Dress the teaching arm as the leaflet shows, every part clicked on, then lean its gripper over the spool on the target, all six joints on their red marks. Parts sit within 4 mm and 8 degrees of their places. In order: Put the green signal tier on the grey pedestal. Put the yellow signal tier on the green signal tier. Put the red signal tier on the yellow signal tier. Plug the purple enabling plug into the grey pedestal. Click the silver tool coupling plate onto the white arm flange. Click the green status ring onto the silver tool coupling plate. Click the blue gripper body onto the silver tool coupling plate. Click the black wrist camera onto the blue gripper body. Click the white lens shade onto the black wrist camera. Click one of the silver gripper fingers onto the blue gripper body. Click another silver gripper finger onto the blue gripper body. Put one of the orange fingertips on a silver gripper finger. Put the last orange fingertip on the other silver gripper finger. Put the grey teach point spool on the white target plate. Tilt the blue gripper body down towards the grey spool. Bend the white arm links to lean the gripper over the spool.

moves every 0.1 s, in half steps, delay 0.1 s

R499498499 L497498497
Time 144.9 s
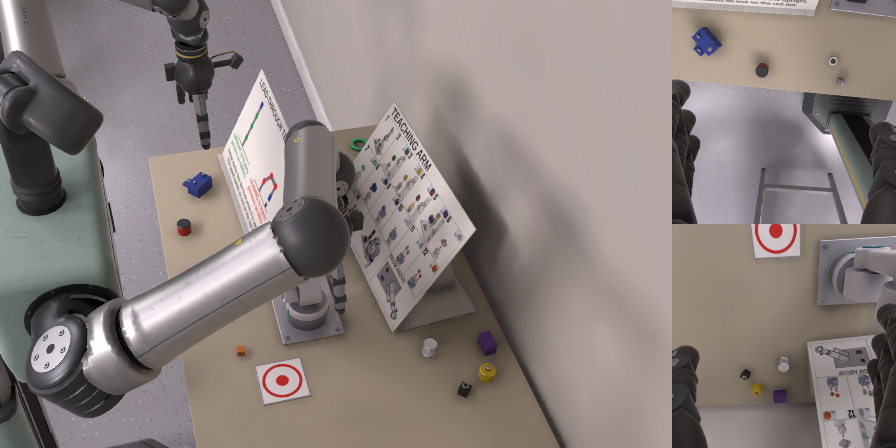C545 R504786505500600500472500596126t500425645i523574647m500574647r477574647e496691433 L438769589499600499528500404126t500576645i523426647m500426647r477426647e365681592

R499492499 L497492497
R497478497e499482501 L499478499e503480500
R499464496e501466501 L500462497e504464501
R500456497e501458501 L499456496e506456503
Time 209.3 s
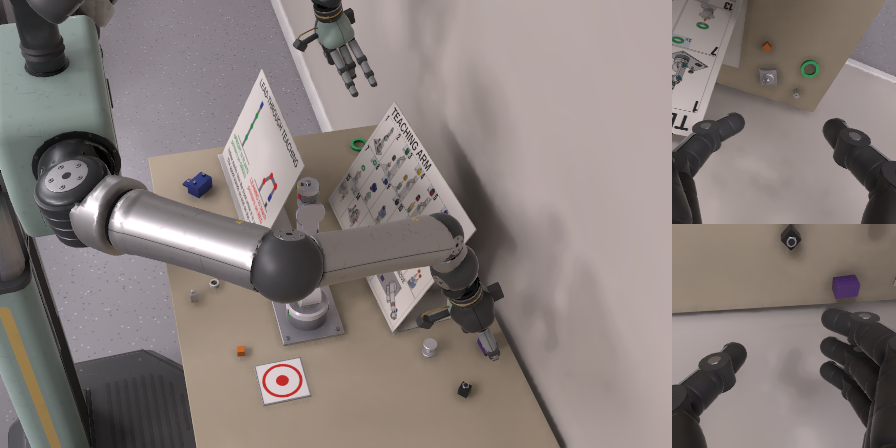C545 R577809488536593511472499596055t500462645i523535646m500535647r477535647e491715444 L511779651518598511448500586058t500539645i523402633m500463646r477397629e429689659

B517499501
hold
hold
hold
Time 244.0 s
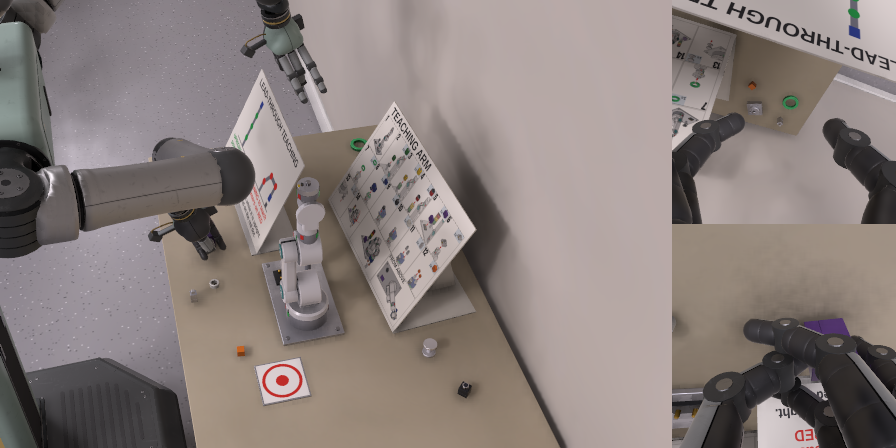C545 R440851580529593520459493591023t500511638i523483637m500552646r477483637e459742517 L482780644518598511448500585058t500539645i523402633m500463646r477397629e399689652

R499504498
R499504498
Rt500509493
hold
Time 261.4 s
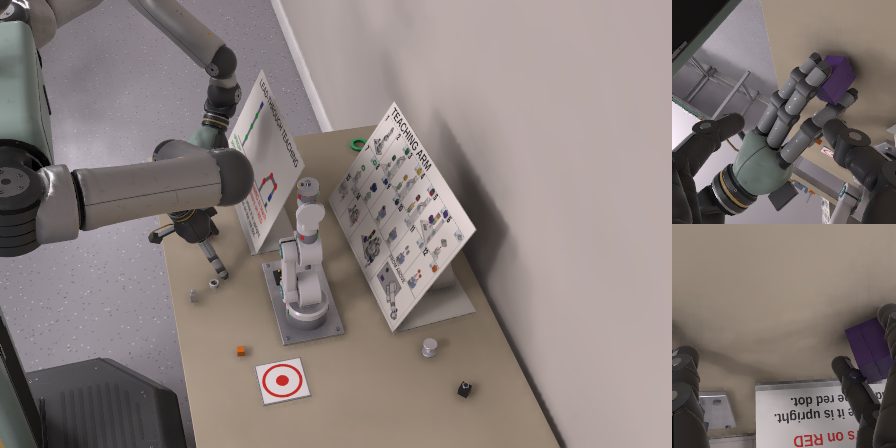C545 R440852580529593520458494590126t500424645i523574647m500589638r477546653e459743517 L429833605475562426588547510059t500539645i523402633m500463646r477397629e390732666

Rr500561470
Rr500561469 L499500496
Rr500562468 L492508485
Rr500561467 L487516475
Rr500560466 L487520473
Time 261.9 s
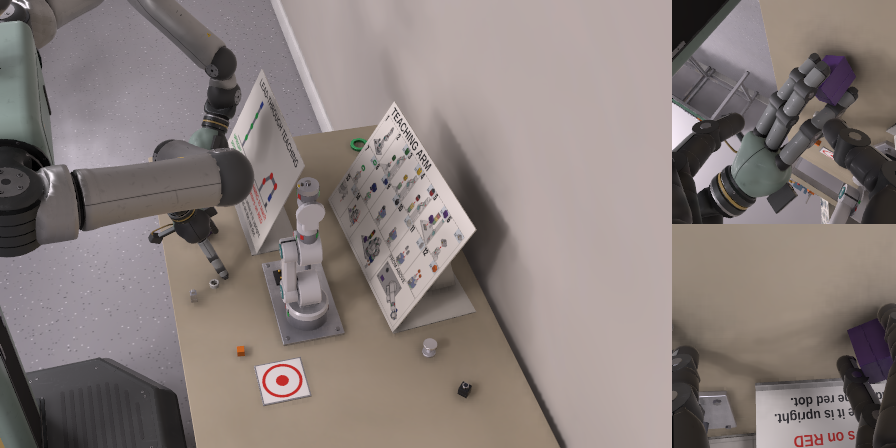C545 R440852580529593520458494590126t500425645i523574647m500590637r477552654e459743517 L428834604475562426588547510059t500539645i523402633m500463646r477397629e390733666

L489518476
L489514480
L492512485
Rr500556466 L495508490
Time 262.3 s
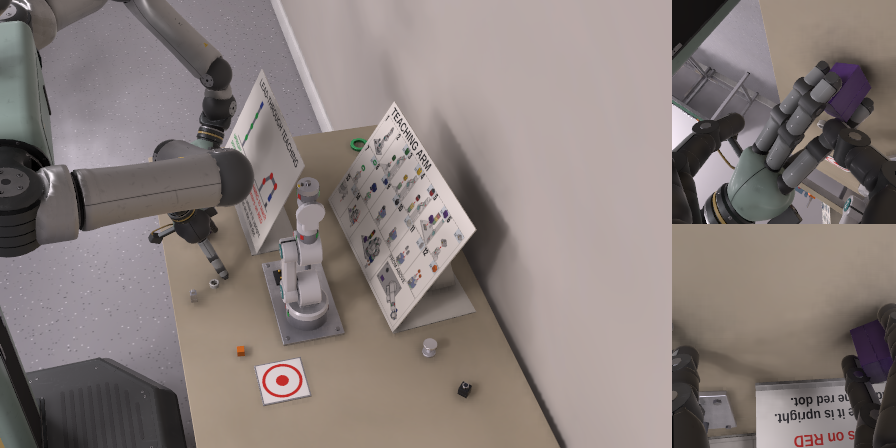C545 R440852580529593520458494590126t500425645i523574647m500591636r477555654e459743517 L426838599475562426588547510059t500539645i523402633m500463646r477397629e390736665

Rr500556467 L495506494
Rr500554468 L495506496
Rr500552470 L496506499
Lt500502500
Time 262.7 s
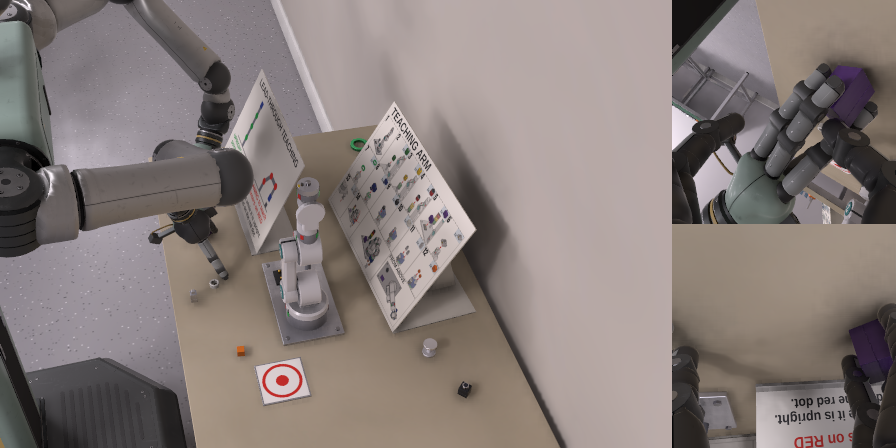C545 R440852580530593520458494590126t500424645i523574647m500591637r477554654e459743518 L425840598476562426588547510058t500538645i523402633m500463646r477397629e390737665

hold
Rr500553470
Lt500503500
Lt500504501
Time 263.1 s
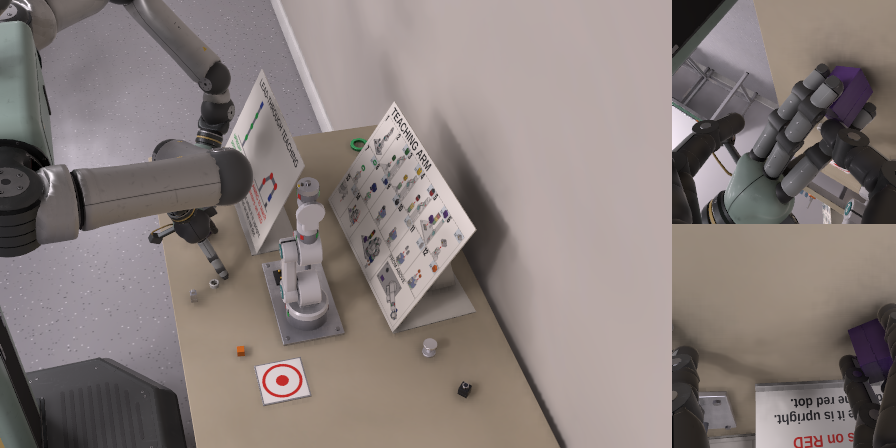C545 R440852580530593520458495590126t500424645i523574647m500591637r477552654e458743518 L426840598476563426588546510057t500537644i523402633m500463646r477397629e390737665

L494504498
Rr500557470 Lt500504501
R499494498 L494506498
R499492498r500558469 Lt500505501
R499488498r500559468 L496506499
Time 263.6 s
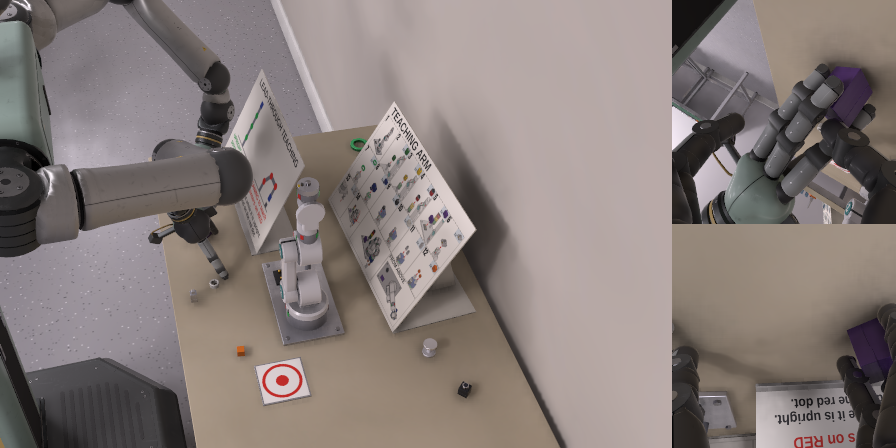C545 R440852580530594519458495590126t500424645i523574647m500591637r477551654e458743518 L426840598476562426588546510057t500537645i523402633m500463646r477397629e390737665

R498484499 Lt500506501
R498482499r500560467
R498480499r500560467 Lt500508501
R498480499r500561466 Lt500509501
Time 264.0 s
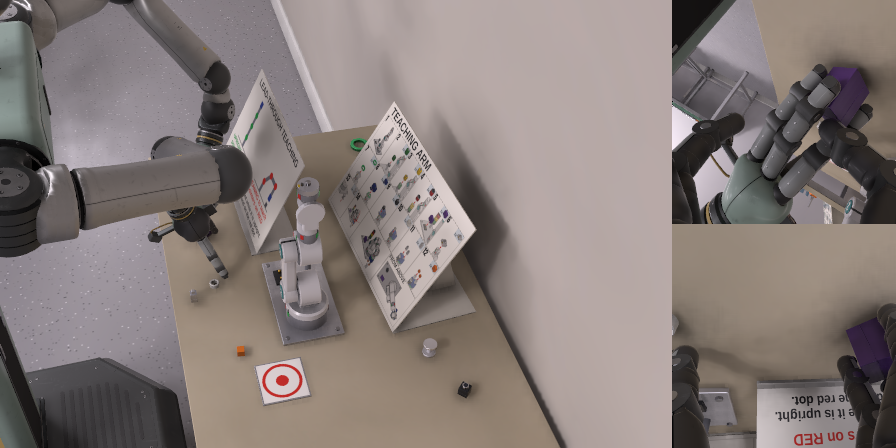C545 R440851579530594518458497591126t500424645i523574647m500591637r477552654e458742519 L426840598476562426589546510055t500535645i523402633m500463646r477397629e390737665

R498480499r500560465 Lt500511501
R498482499 Lt500512501
Lt500513501
Ri500500499r500556467 Lt500514501
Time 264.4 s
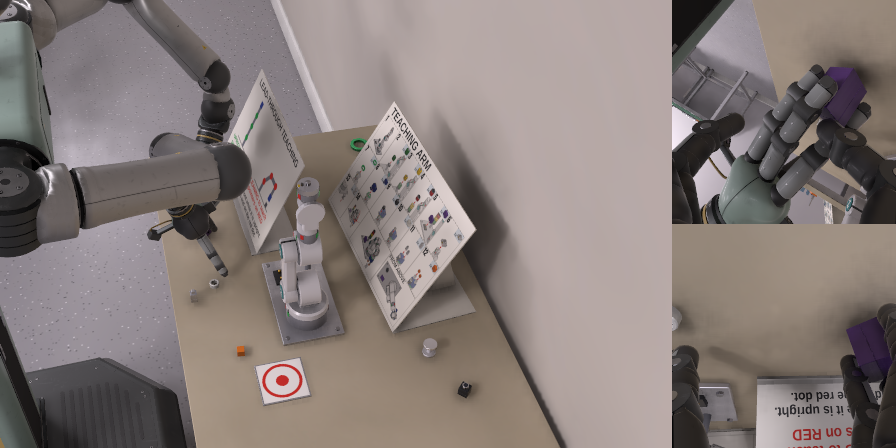C545 R440850579531594517457498590126t500424645i523574647m500590638r477554654e458742519 L426839598477562425589545510054t500534644i523402633m500463646r477397629e390737665

Rr500557466 Lt500515501
Rt500502500i500499500m500463515r500537483 Lt500516501
Rm500477511r500524490 Lt500517501
Rm500482509r500523491 Lt500517501
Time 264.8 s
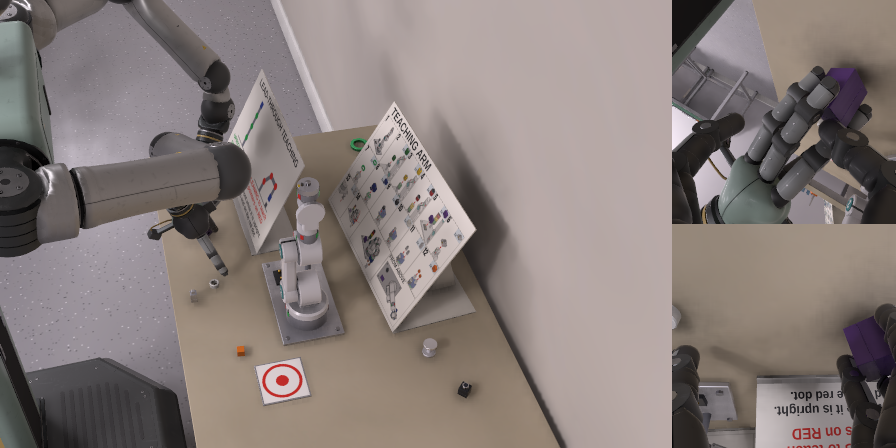C545 R440850580531594517458498591126t500426646i523572647m500589638r477549655e458742520 L426839598477562425589545510055t500536644i523402633m500463646r477397629e390737665

Rm500483509r500526493 Lt500517501
Rt500501501r500521495 Lt500508501
Rt500500499m500488505r500514496 Lt500507501
R497498497504500501500m500486506r500517495 Lt500506501
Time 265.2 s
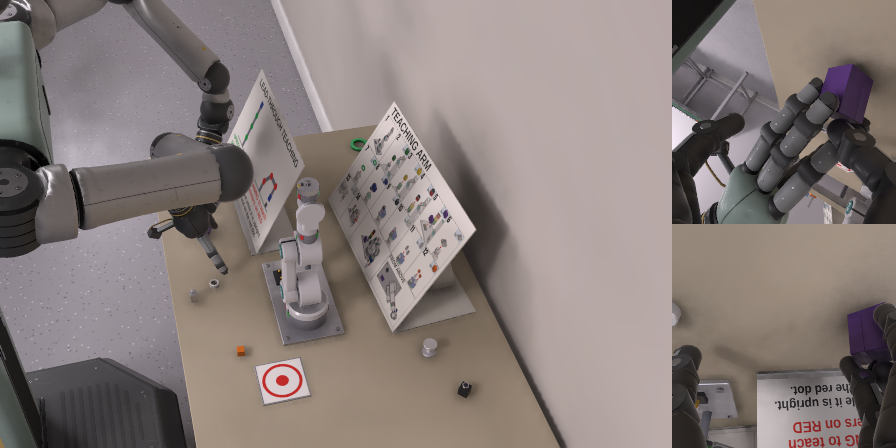C545 R440849580530593519458495591126t500426646i523572647m500588640r477553653e459741518 L426840598476563426589545510062t500542645i523402633m500463646r477397629e390737665

R497498497i500501499m500484507r500520494
Rm500481509r500521494
Rm500478510r500523493 Lt500506500
R497492497i500501499m500476510r500526492
R495488496m500474510r500528490
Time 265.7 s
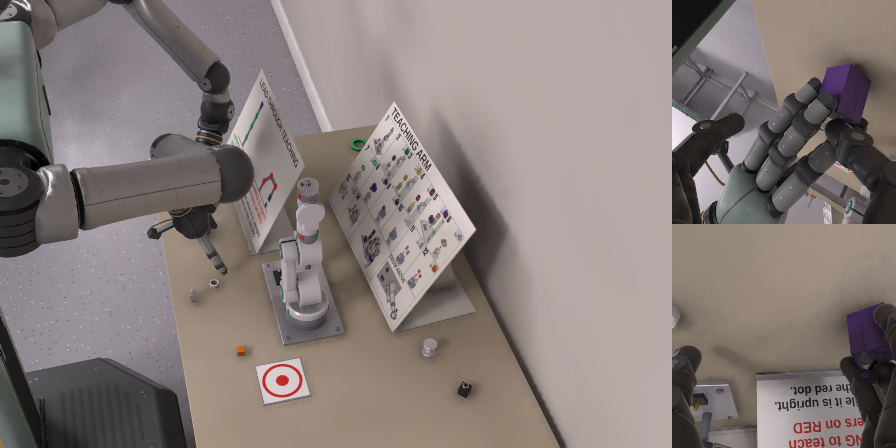C545 R440849580530593520458494591126t500427645i523572647m500588640r477553652e459741517 L426840598476563426589545510060t500540645i523402633m500463646r477397629e390737665

R495484496m500472510r500531489 Lt500506501
R494482498m500470511r500533488
R494478498m500467511r500536487
R492474498m500465511r500538486
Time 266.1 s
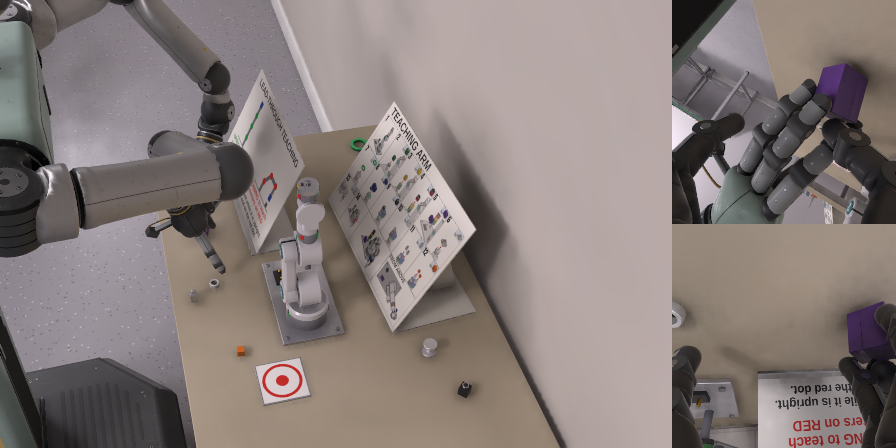C545 R439847579530594518458496591126t500427645i523572646m500587640r477552651e459740518 L426840598476562425588546509057t500538645i523402633m500463646r477397629e390737665

R490472497i500500501m500463512r500541485
R487472496m500469508r500540482
R484472499m500474505r500540480 Lt500512501
R483464501i500499500m500480503r500539479 Lt500515501
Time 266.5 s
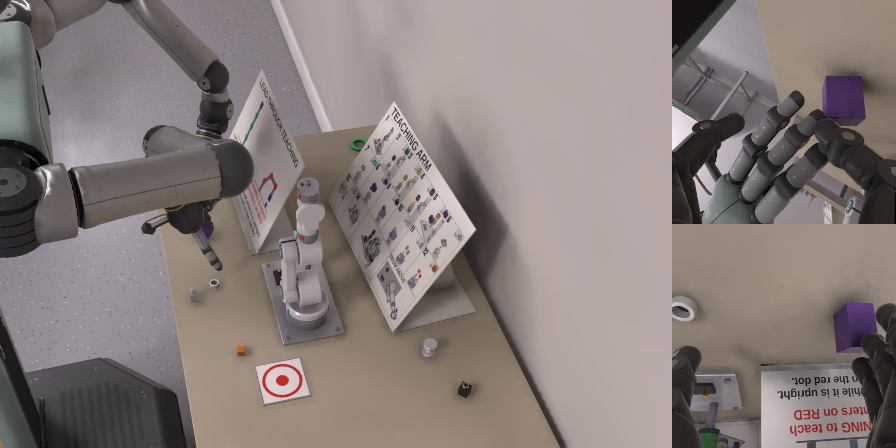C545 R438843578531593518459496591114t500427645i523573647m500559650r477567648e459739518 L425840599476563426588546511053t500534645i523402633m500463646r477397629e389737665

R480464496m500508499r500529481 Lt500512500
R490468493m500516498r500489507e501476502 Lt500504500
R493482496m500516497r500476515e501482504 Lt500503500
Rm500514496r500475514e499496502 Lt500502500
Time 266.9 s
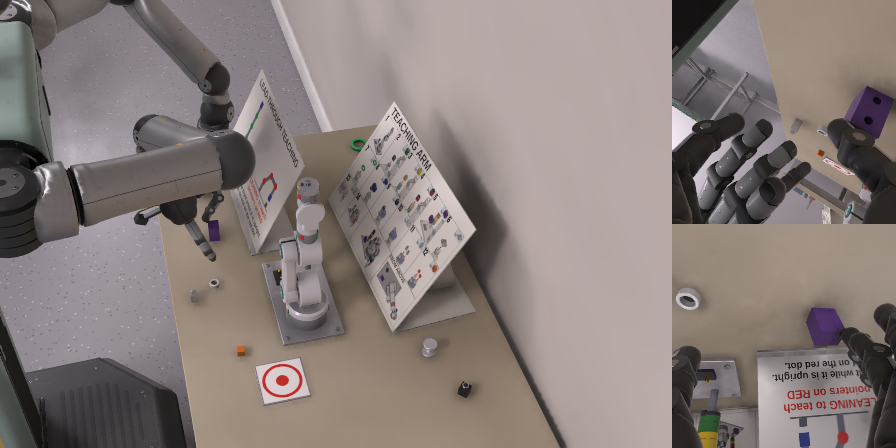C545 R435836578530593521458493591116t500426645i523572647m500561650r477593635e460734518 L425841598476563426588547510062t500542645i523402633m500463646r477397629e390738665

Rr500486507 Lt500501500
R501498498r500493503
R500494494 Lt500501500
R500476473 L497498497t500501500
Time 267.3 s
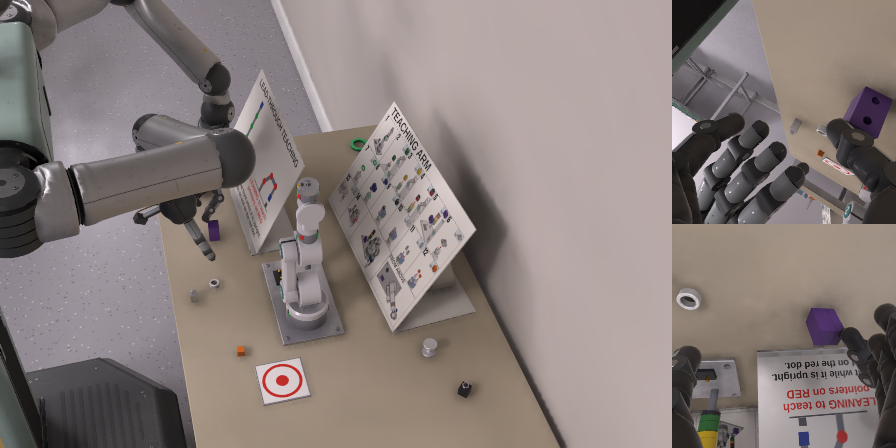C545 R435836578530593521458493591126t500427645i523572647m500571647r477573646e460733519 L425841598475563426588547510061t500541645i523402633m500463646r477397629e390738665

R504460451e519458472 L496494499t500500499
R513466437499500502500e524444463 L498484501t500498500
R521480431497500503500e526456449 L496478505e496488505
R532482416494500505500e533470418 L496476507t500498500e494484505
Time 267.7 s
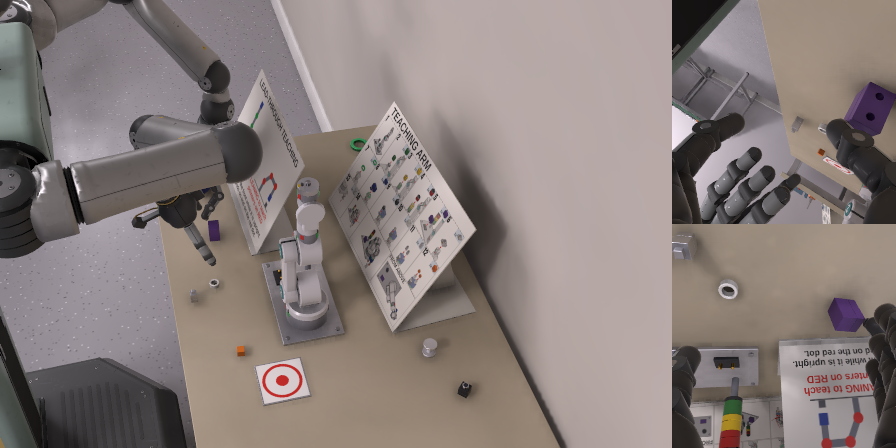C545 R437830567529594520458493590126t500426644i523572647m500572646r477572646e463726513 L425839598475563426588547510061t500541645i523402633m500463646r477397629e390737665

R541476399496500507500e538476386 L500472508e497480503
R544478388495500509500e537486363 L497484503
R544478388493500508500
R543478392493500508500
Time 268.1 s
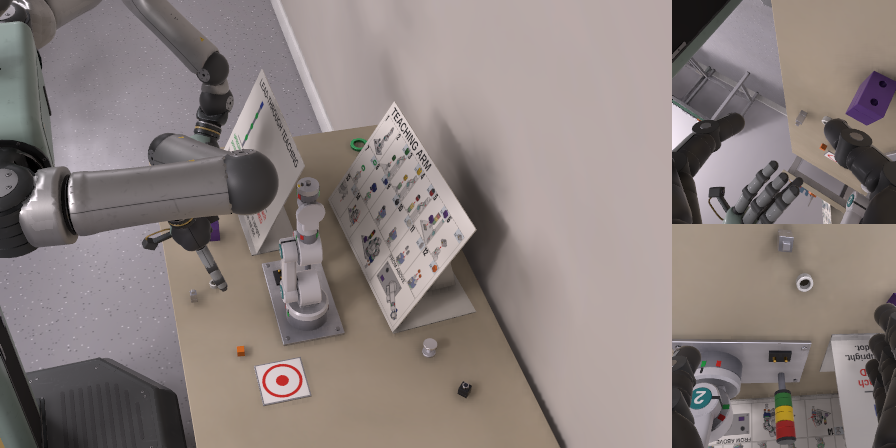C545 R446825545524596517458494591126t500426644i523572647m500572646r477572647e471720490 L425835600475563426588547510059t500540645i523402633m500463646r477397629e388733667

R542478394493500508500
R542478394493500508500
R543478390493500510500e467474359
R544476388493500510500 L499498498
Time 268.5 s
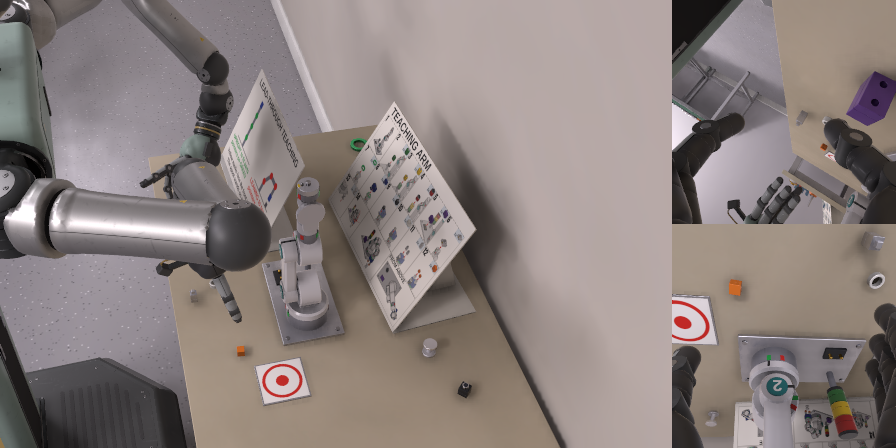C545 R455821522517598512458496591126t500426644i523572647m500572646r477572647e470716458 L425835600475562426588547510059t500540645i523402633m500463646r477397629e388734667

R545476392493500510500
R545478390493500510500
R545478392493500508500e438492406
R543478392491500508500
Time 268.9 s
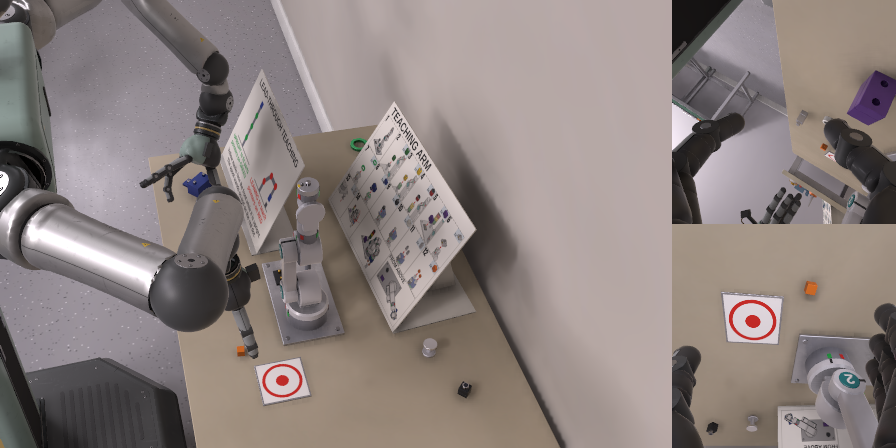C545 R465816497510599507458497591126t500426644i523572647m500572646r477572647e458712429 L425835600475562426588547510059t500540645i523402633m500463646r477397629e388734667

R544478394491500508500
R545478392493500508500
R544476394494500507500
R535480410494500505500
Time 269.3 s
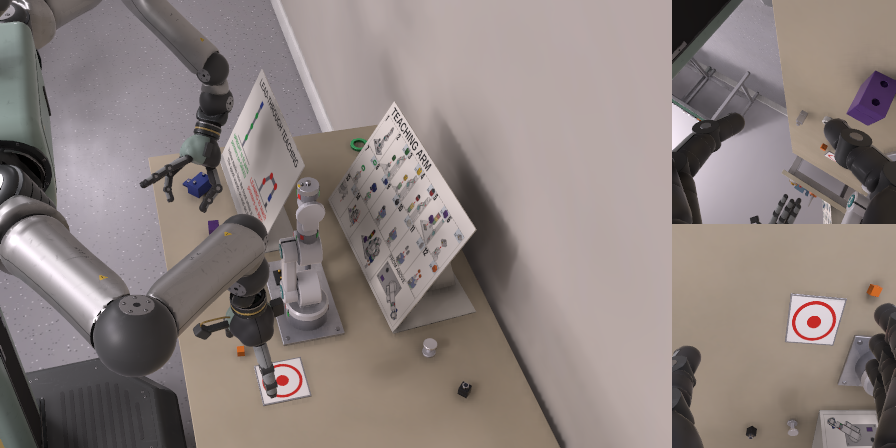C545 R475811474503600503458499591126t500426644i523572647m500572646r477572647e443713411 L425835600475562426588547510059t500540645i523402633m500463646r477397629e388733667

R528484427495500503500e475500480
R519490451
R512492468498500501500
R505496485
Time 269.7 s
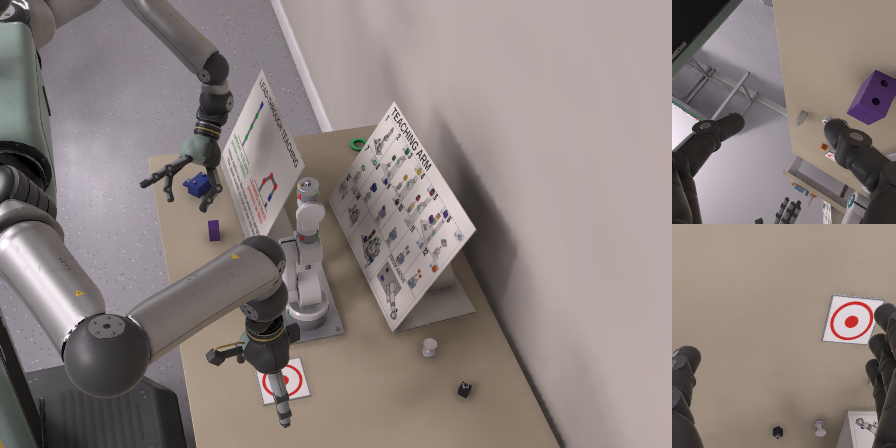C545 R480808459501600501458500591126t500426644i523572647m500572646r477572647e436714405 L425835600475562426588547510059t500540645i523402633m500463646r477397629e388733667

hold
hold
hold
hold
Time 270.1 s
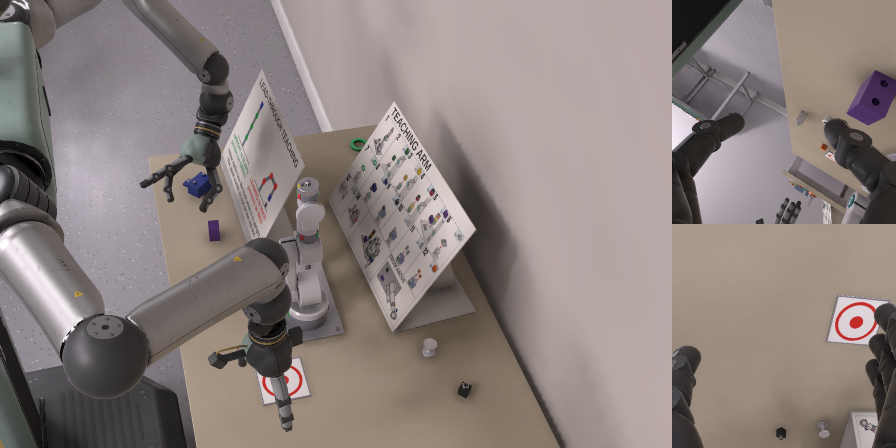C545 R481808458500600500458500591126t500426644i523572647m500572646r477572647e435714405 L425835600475562426588547510059t500540645i523402633m500463646r477397629e388733667

hold
R498498501
R497498503
hold
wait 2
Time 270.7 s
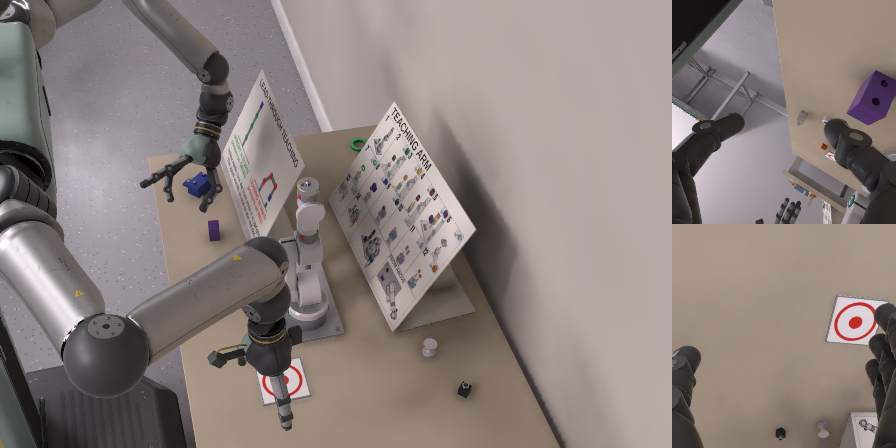C545 R481808458500600500458500591126t500426644i523572647m500572646r477572647e436714405 L425835600475562426588547510059t500540645i523402633m500463646r477397629e388733667

L506502495514504496500t500497500m500503500
L516504490530506492500t500493500m500505500
L522504488543508488500t500495500
L523504486552510486500t500495500m500505500
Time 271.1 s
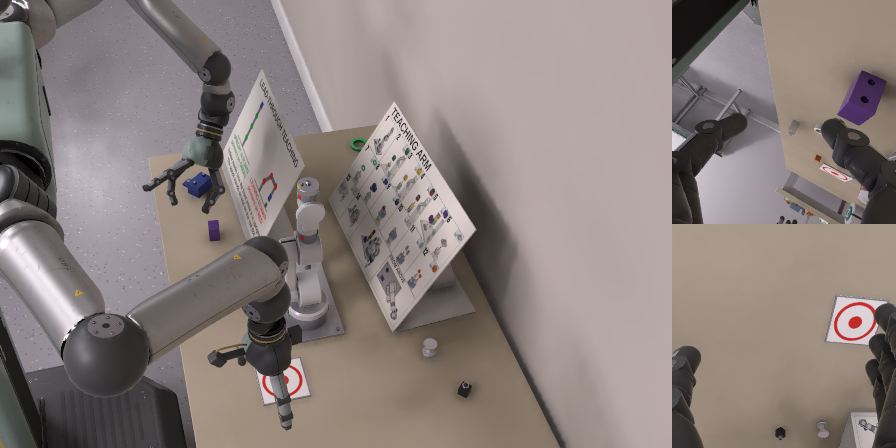C545 R481808458500600500458500591126t500426644i523572647m500572646r477572647e436714405 L427836599476574437590542514053t500536645i523402633m500466646r477397629e390731666

L521504485555512485500t500495500m500505500
L521504485555510485500t500495500m500505500
L521504485557510486500m500505499r500501501
L519504485557510486500t500490498i500498498m500515496r500503503
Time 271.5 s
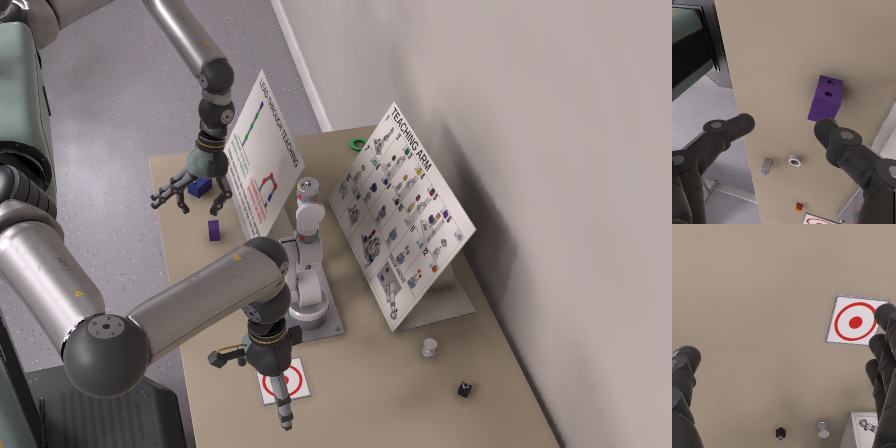C545 R481808458500600500458500591126t500426644i523572647m500572646r477572647e436714405 L432838596481595474595524520043t500532645i523402633m500471646r477397629e402725659

L519504485557512486500t500499500i500496496m500502500r500500501
L519508485556512488500i500498498m500497501e602492382
L512514487547508489500r500499499e584502385
L507518490538506491500r500499499
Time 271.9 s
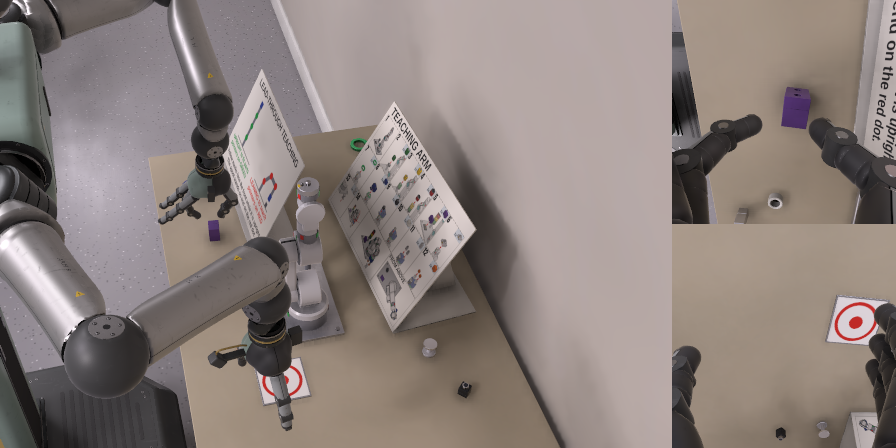C545 R481808458500600500458500591126t500426644i523572647m500572646r477572647e436714405 L437840594491598515598507518036t500529645i523403634m500475646r477399630e422722640

L502522494523504494500i500497498
L499520498511502497500
L498512501i500496497
Li500496496
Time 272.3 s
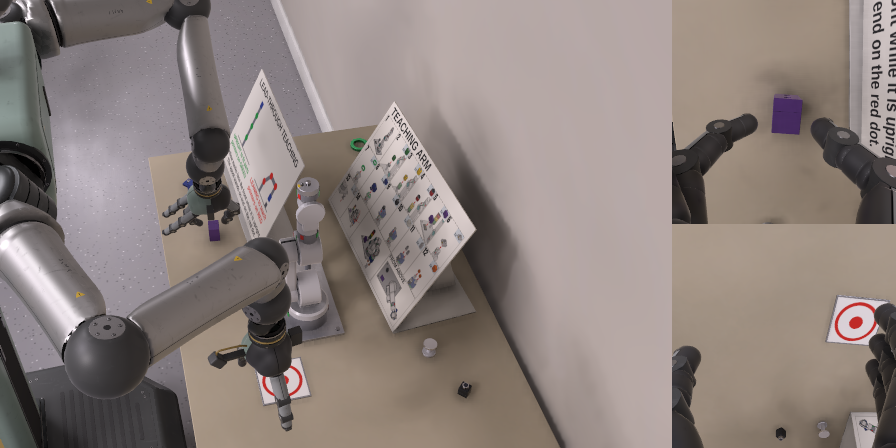C545 R481808458500600500458500591126t500426644i523572647m500572646r477572647e436714405 L438844594495595530599500516039t500530645i523401633m500473646r477399631e431726624

L498500501
Li500497497
Li500498498
hold
L499498504
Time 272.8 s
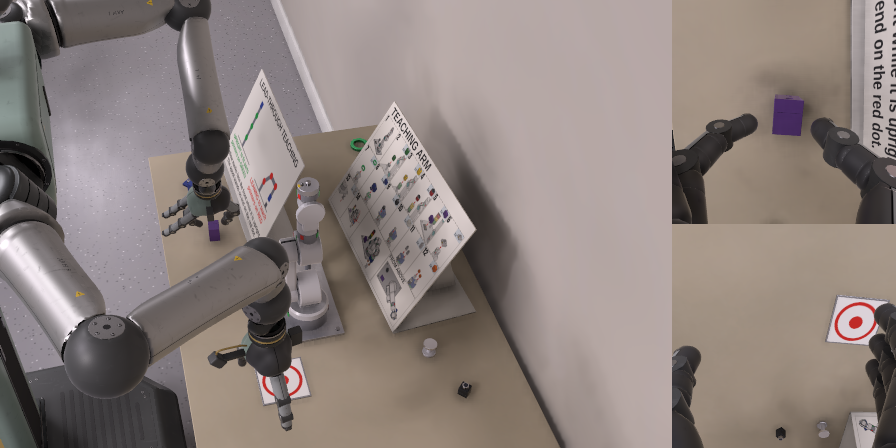C545 R481808458500600500458500591126t500426644i523572647m500572646r477572647e436714405 L438844594495595531599500516039t500530645i523401633m500472646r477399630e431726624

L499500504
Li500498498
Li500495496
L498498501
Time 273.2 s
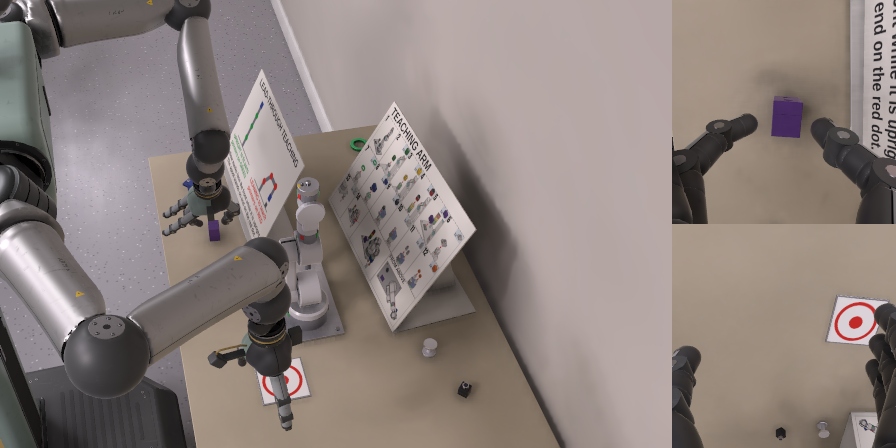C545 R481808458500600500458500591126t500426644i523572647m500572646r477572647e436714405 L438844594495595531599500516039t500530645i523403634m500472646r477399630e431726624

hold
L499506504
L498522506i500498498
L498530508
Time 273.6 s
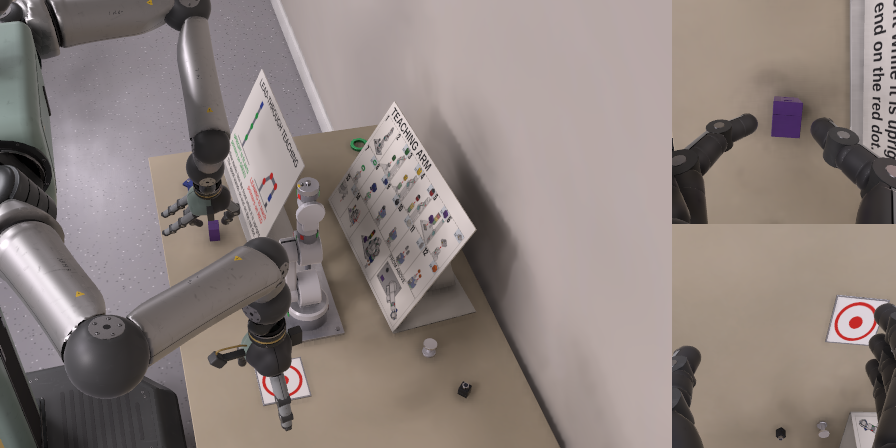C545 R481808458500600500458500591126t500426644i523572647m500572646r477572647e436714405 L438845594495595531599500516039t500530645i523399631m500472646r477399630e431727624

L499526504
L499518502i500497498
L498510501
L498506501i500498498
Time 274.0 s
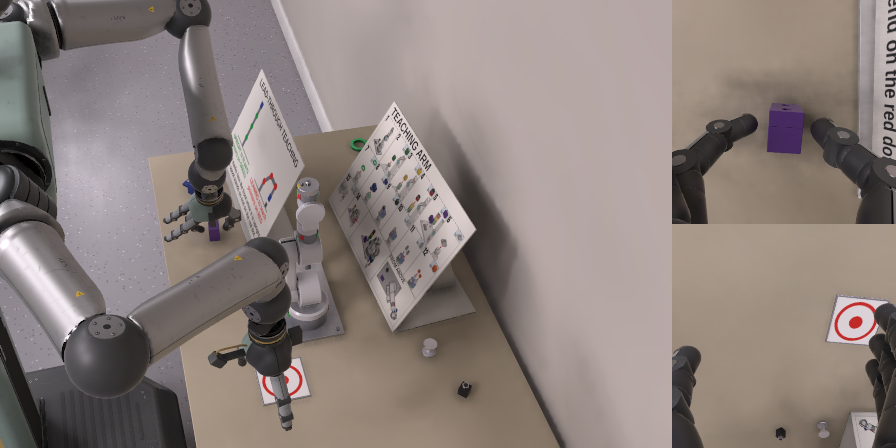C545 R481808458500600500458500591126t500426644i523572647m500572646r477572647e436714405 L439851595495595531599500516039t500530645i523399631m500472646r477399630e431731624

hold
hold
Lt500499500m500501500
Lt500495500m500504500
hold
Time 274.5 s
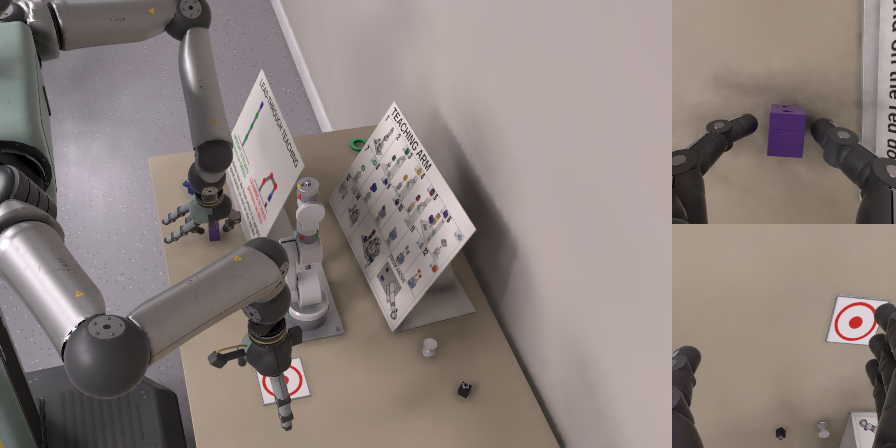C545 R481808458500600500458500591126t500426644i523572647m500572646r477572647e436714405 L439851595495595531599500516039t500529645i523397629m500473646r477399630e431732624

Lt500495500m500504500
Lt500495500m500504500
Lt500495500m500504500
Lt500495500m500504500
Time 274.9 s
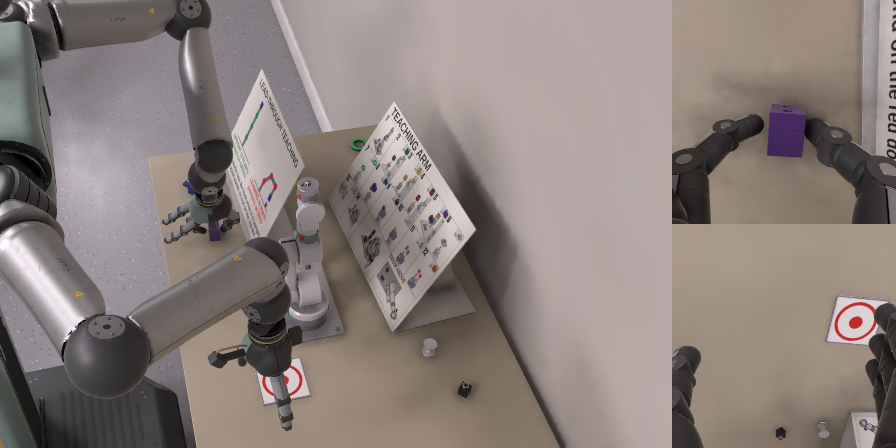C545 R481808458500600500458500591126t500426644i523572647m500572646r477572647e436714405 L439851595495595531599500516028t500523645i523397629m500478646r477399630e431731624

Lt500495500m500504500
Lt500495500m500504500
Lt500499500m500501500
Lt500492497i500503503m500513495r500501500
Lt500484493i500506505m500525488r500503503
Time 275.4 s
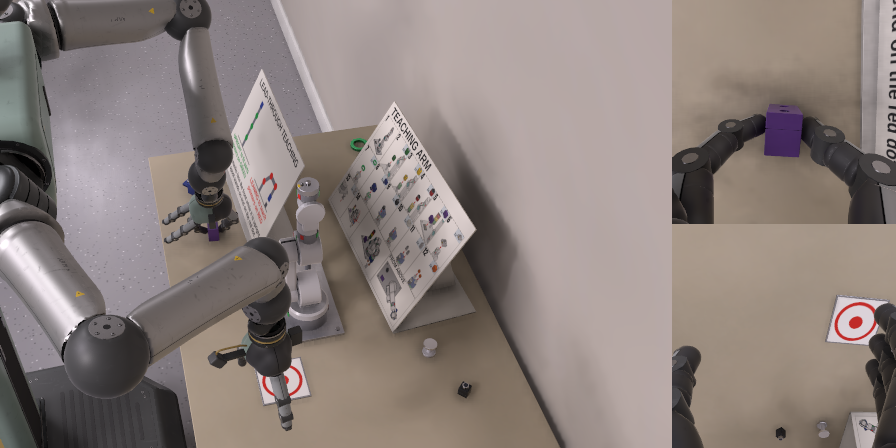C545 R481808458500600500458500591126t500426644i523572647m500572646r477572647e436714405 L439851595495595531599500516021t500519645i523397629m500480647r477399630e431731624

Lt500478490i500506505m500533483r500506505
Lt500479490i500506505r500506505
Lt500479490i500506505r500506505
Li500506505r500506504
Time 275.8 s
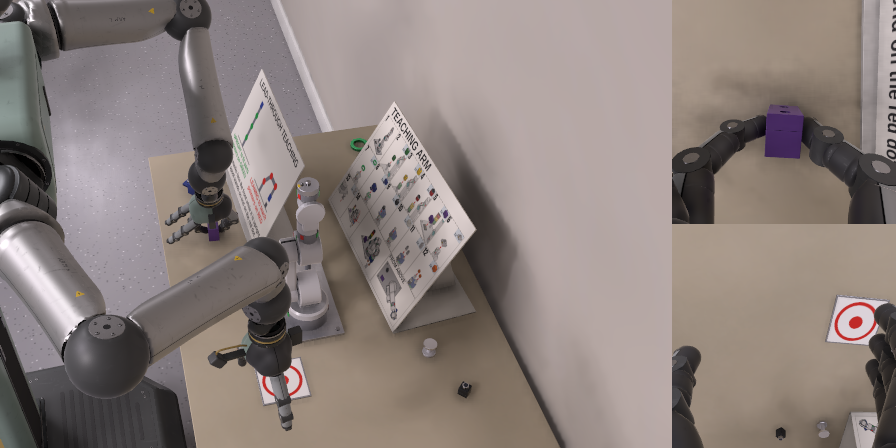C545 R481808458500600500458500591126t500426644i523572647m500572646r477572647e436714405 L439851595495595531599500516018t500518644i523403634m500483645r477404635e431731624

Li500507505
L498494501r500503502
L498478501498502499500r500505503
L498464501492504498500i500502501
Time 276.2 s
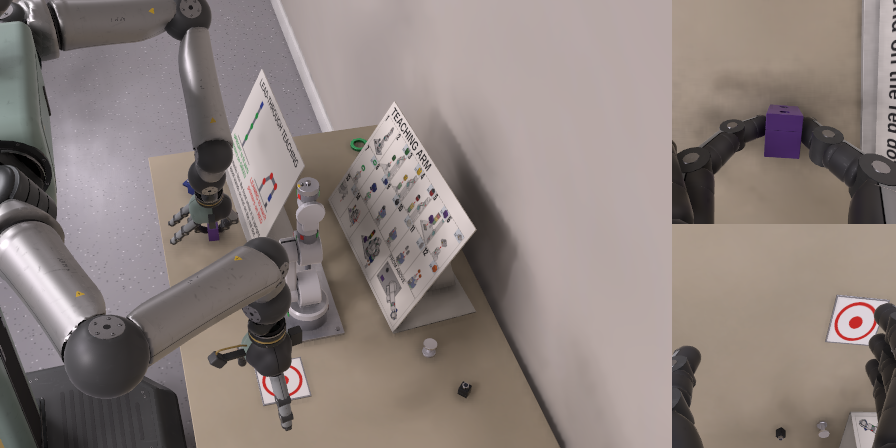C545 R481808458500600500458500591126t500426644i523572647m500572646r477572647e436714405 L439851595495595531599500516017t500518644i523410640m500483645r477411639e431731624

L493470504474512496500i500502501
L488482505453520496500i500503502r500503501
L486492506442524497500i500504502r500503501e392506639
L488496507442524499500e373538631
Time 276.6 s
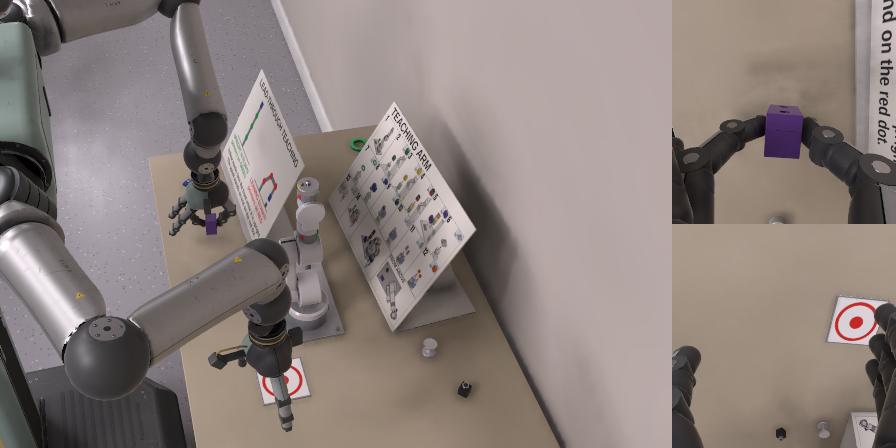C545 R481808458500600500458500591126t500426644i523572647m500572646r477572647e436714405 L437846595498599512600501508017t500518644i523413641m500483645r477416642e422726639

L488500507441524501500i500501501r500504502e380540602
L488500505441524501500i500502501r500505502
L489500503442526506500
L491498502443526508500i500499499
